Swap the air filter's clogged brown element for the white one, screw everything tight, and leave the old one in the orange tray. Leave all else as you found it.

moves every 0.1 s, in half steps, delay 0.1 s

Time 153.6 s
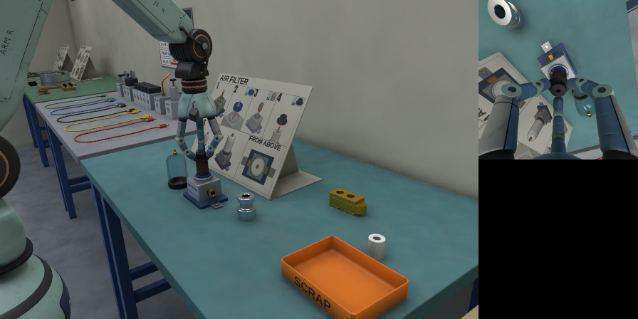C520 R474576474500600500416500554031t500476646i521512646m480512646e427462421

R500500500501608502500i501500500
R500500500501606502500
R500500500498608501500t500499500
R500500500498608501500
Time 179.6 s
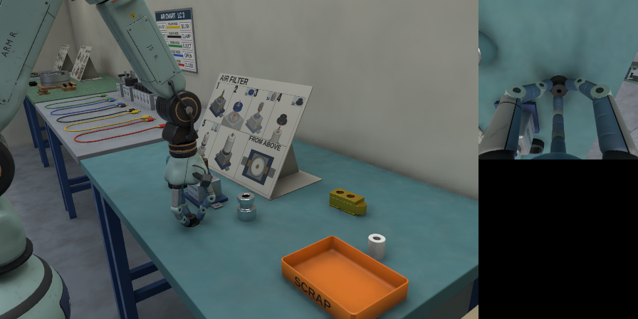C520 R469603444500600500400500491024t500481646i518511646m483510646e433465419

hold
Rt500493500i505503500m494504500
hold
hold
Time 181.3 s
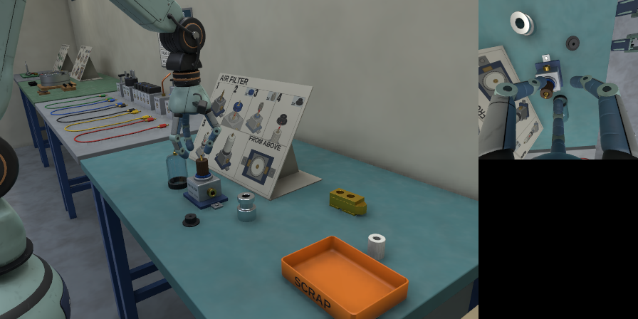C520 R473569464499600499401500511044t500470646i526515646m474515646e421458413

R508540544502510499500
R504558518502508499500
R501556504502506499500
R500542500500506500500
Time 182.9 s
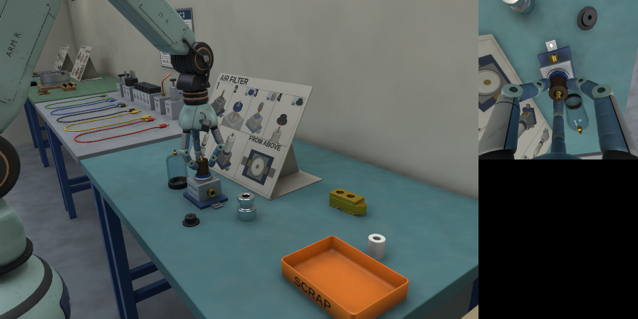C520 R474583474499600500402499521029t500478646i519512646m480512646e429465424

Rt500502500i499499500m504498500
Rt500503499i496497498m503498498
Rt500507497i491495496m508495496
Rt500511495i486492493m513492493
R500488500
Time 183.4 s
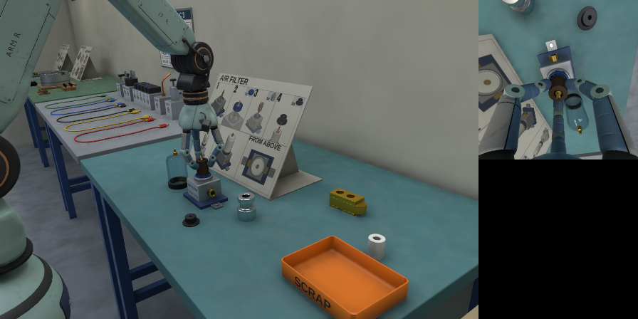C520 R474582474499600500402499521026t500479647i518511646m482511646e429465424

R500464500
R500444500
R499434498
R507436491
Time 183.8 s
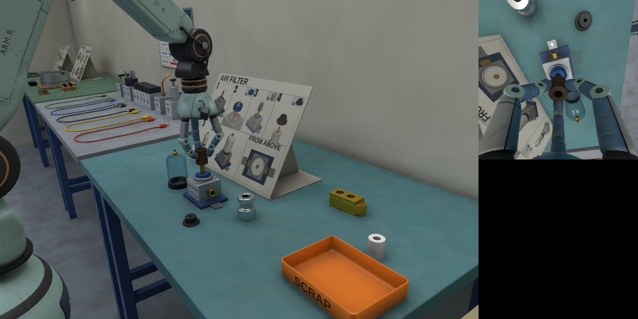C520 R474574474500600500402500521024t500480646i517510646m482510646e427463421

R520448473
R535466455500502500500
R549490435500510500500
R560506420500520500500
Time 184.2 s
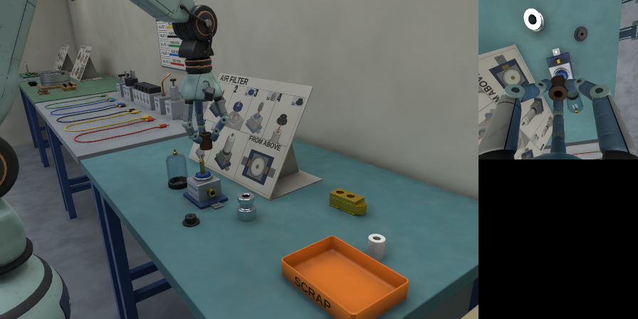C520 R480564467500600500403500522024t500480646i517510646m482510646e423459415

R566512414500526500500
R569514410498530501500
R569516410497532499500
R569514410499534498500
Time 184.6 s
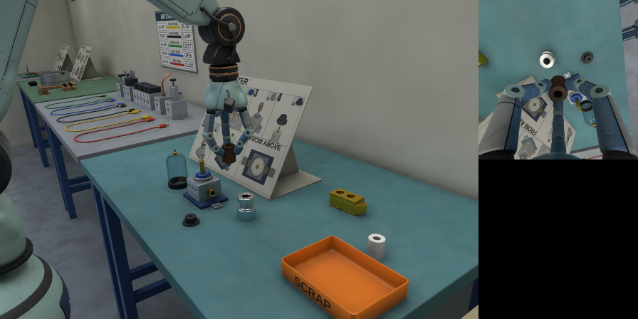C520 R495567448499600500409499542024t500480646i517510646m482510646e428460412

R569512410499534498500
R569514409497532499500
R569514410497532499500
R569514410497532499500
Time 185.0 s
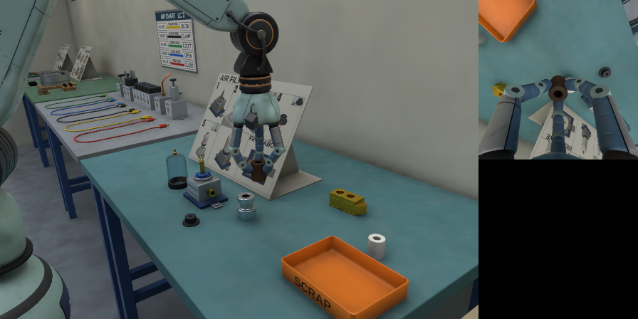C520 R510570428499600501423499563024t500480646i517510646m482510646e436463409

R569514410497532499500
R569514409499534498500
R569514410499534498500
R568514413497532499500
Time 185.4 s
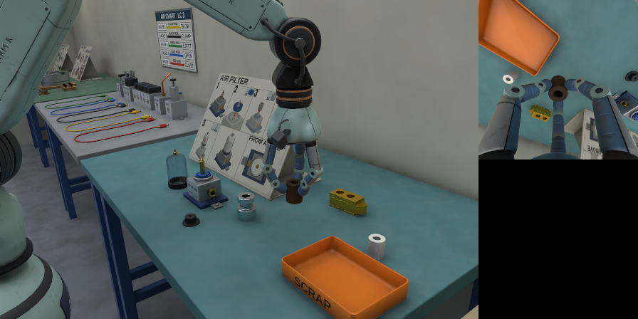C520 R526573408499600501441499581024t500480646i517510646m482510646e447469404

R562518420497528499500
R549532435499522498500
R532554460499512498500
R516564481
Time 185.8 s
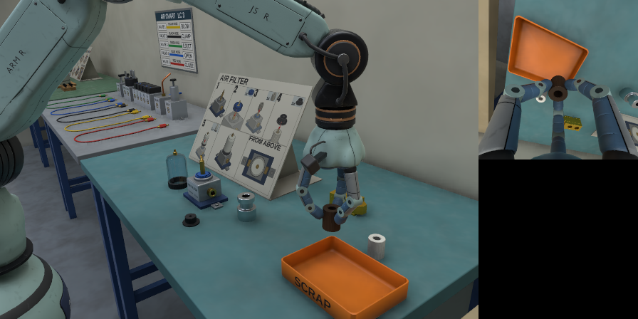C520 R538579392499600500457499590024t500480646i517510646m482510646e458477397

R506556493
R500538500
hold
hold
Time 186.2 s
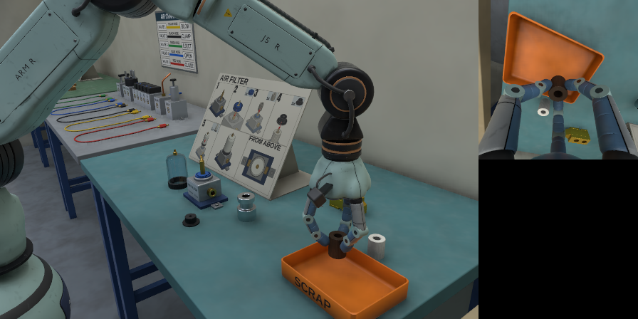C520 R539589390499600500458500591024t500480646i517510646m482510646e464483396

R500500500
hold
R500508500
R500526500
R500538500
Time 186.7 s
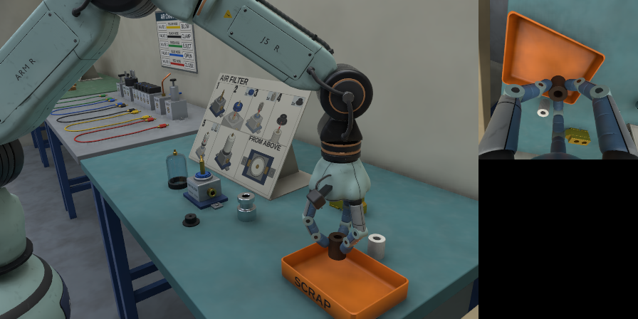C520 R539590390500600500458500591024t500480646i517510646m482510646e464483396

R501536502
R501526502
hold
Ri488494494m512492494
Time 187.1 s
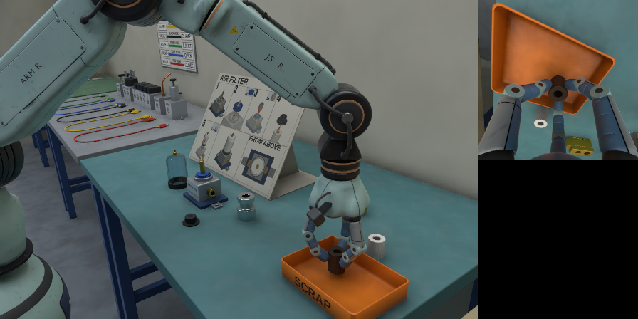C520 R539597390499600500458500591024t500480646i517510646m482510646e466486396

hold
hold
R500502500
R500506500
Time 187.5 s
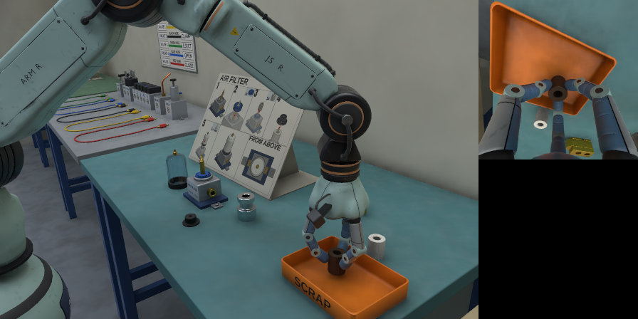C520 R539598390500600500458500591024t500480646i517510646m482510646e466486396

R500508500
R500508500
R500508500
R500508500
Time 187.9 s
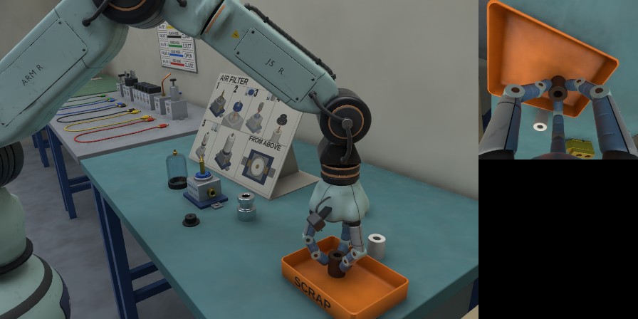C520 R539599390500600500458500591024t500480646i517510646m482510646e467487396

R500508500
R500500500
hold
hold
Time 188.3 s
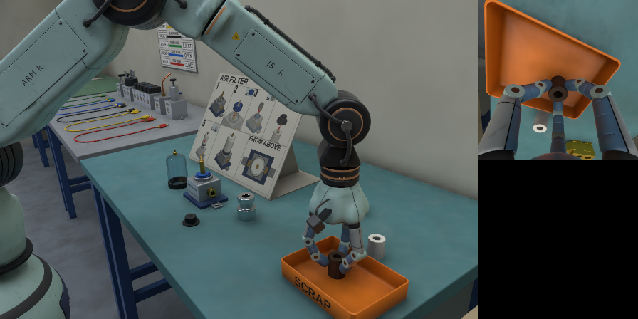C520 R539600390500600500458500591024t500480646i517510646m482510646e467487396

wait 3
Rt500505498i493497497m507496497
Rt500501500i499500500m501500500
Rt500498500i502501500m498501500
Rt500496500i503502500m497502500
Rt500490500i508504500m492504500
Rt500487500i511506500m489506500
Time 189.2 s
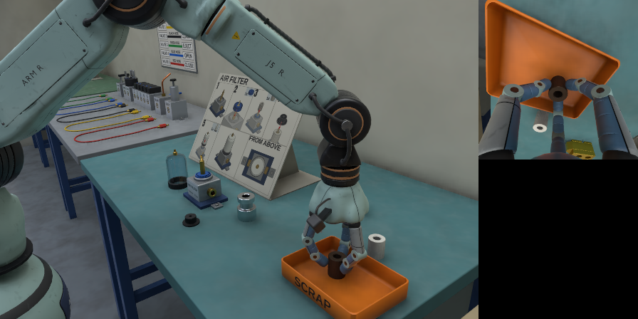C520 R539599390500600500458500591029t500478646i519512646m480511646e467487396

Rt500491500m492505500
Ri506503500
hold
hold
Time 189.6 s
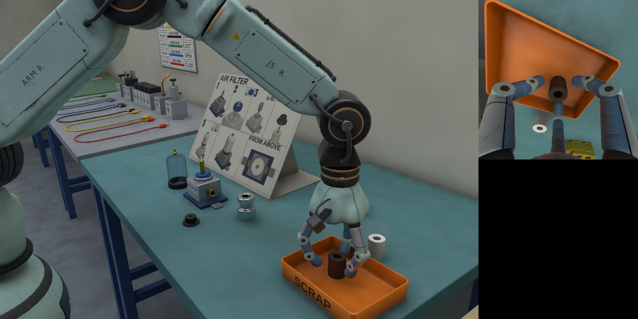C520 R539600390500600500458500591051t500466646i529517646m471517646e467487396

R500488500500502500500
R500462500500506500500
R503436501500512500500
R511418507500520500500
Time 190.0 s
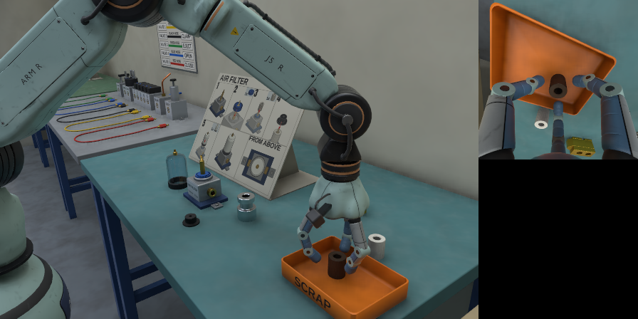C520 R539596390500600500460500591052t500466646i529517646m471517646e466486396

R528426519501524502500
R554452537501524502500
R574478550500524500500
R579494552500524500500
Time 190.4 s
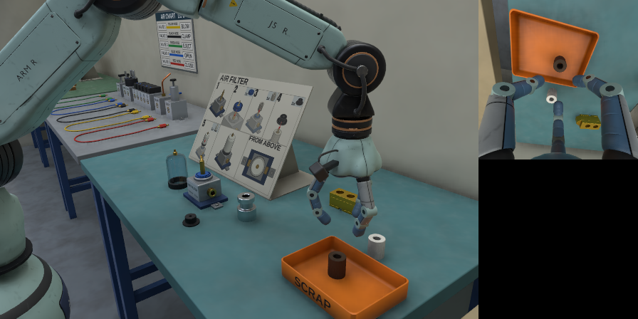C520 R544582394499600500473500596052t500466646i530517646m471517646e465485398

R569510547500522500500
R556528537500518500500
R539538524502514499500
R517538511
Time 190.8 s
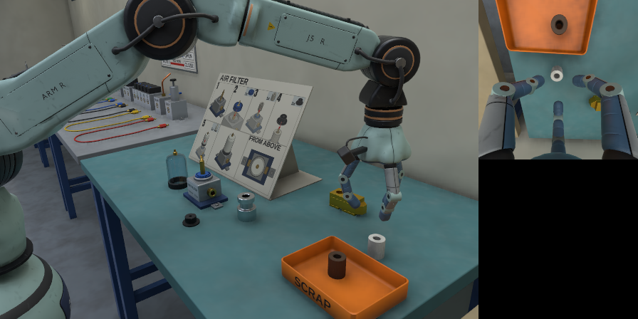C520 R561582405498600499492501600052t500466646i530517646m471517646e476502401

R503528503
R500512500499500498500
hold
hold
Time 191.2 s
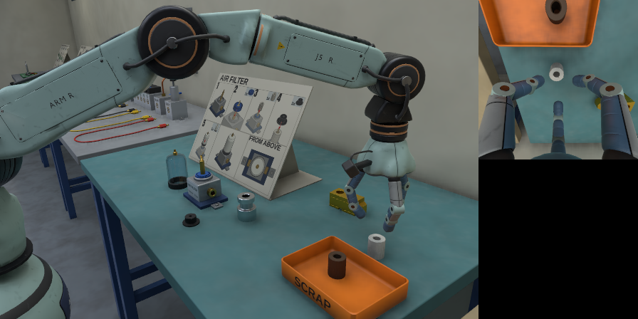C520 R563588406499600500495500600052t500466646i530517646m471517646e478506401

hold
R493516494
R488532490
R490538491
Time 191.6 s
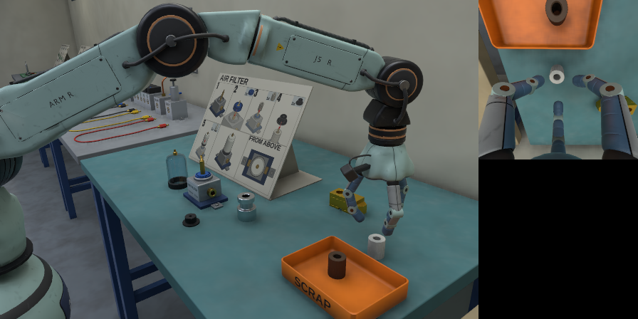C520 R562591406499600500495500600052t500466646i530517646m471517646e478506401

R495540493
R499536496
R499526498
R498516501
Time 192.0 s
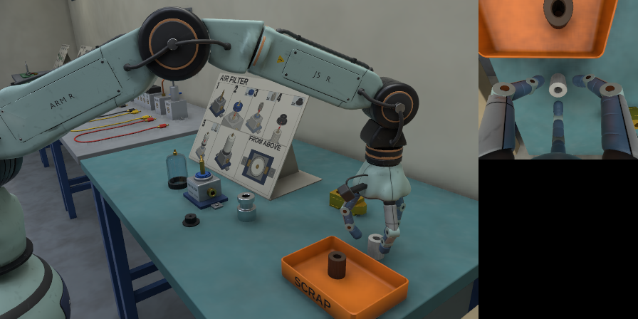C520 R561598404499600500495500600052t500466646i530517646m471517646e479507401

hold
R500500500
hold
Rt500504500i497498500m504498500
hold
Rt500504500i497498500m504498500
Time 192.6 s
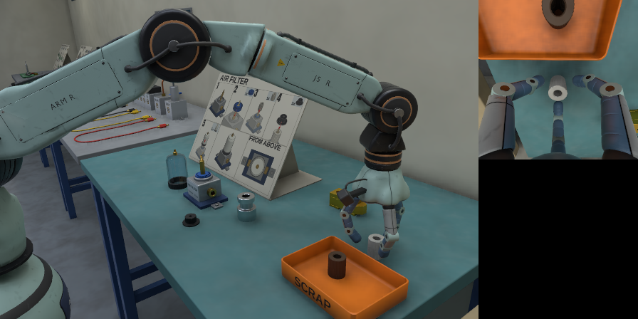C520 R561600404499600500495500600052t500466646i530517646m471517646e479508401

Rt500504500i497498500m504498500
Rt500504500i497498500m504498500
Rt500504500i497498500m504498500
Rt500504500i497498500m504497500
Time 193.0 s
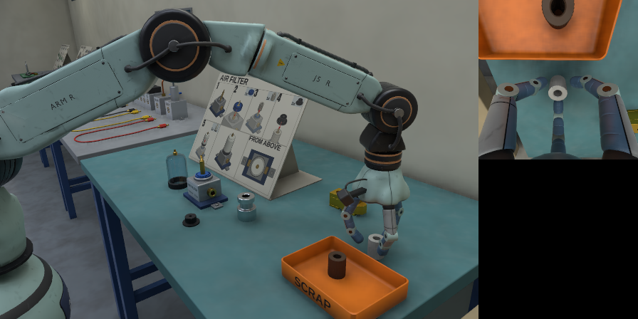C520 R561600404499600500495500600040t500473646i525515646m476514646e479508401

Rt500504500i497498500m504497500
Rt500504500i497498500m504497500
Rt500504500i497498500m504498500
Rt500504500i497498500m504498500
